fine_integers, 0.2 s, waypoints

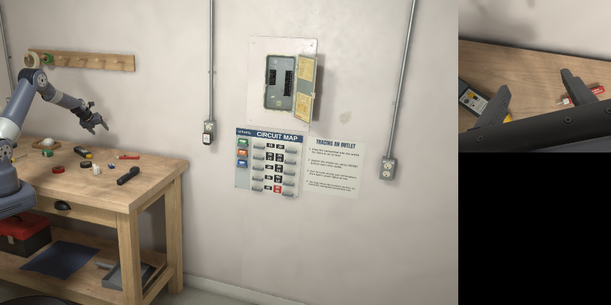R 718 242 157, 64 14 -76, 55 -77 32, 75. Base. Camera -542 -1643 806, 75 57 -34, 61 -79 2
71833,24159,15744,26593,10246,10446,7459,0,0,0

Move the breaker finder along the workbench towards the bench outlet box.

70276,27095,12954,26302,13256,7504,7459,5,-21,1
